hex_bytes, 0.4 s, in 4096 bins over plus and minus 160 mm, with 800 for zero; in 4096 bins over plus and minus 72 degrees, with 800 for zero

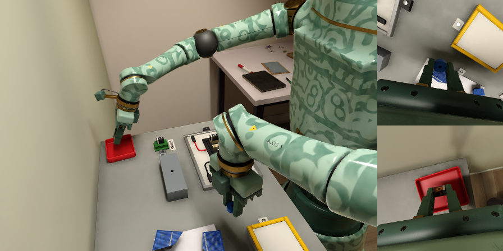R -270 519 690, -41 91 -10, -24 0 97, 24. L 69 483 371, 0 100 0, 52 0 -86, 25. Base. Camera 576, -3 57 82, 100 6 0

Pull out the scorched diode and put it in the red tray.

78B7F7902800800800DE3800800800800800800DA8800800800
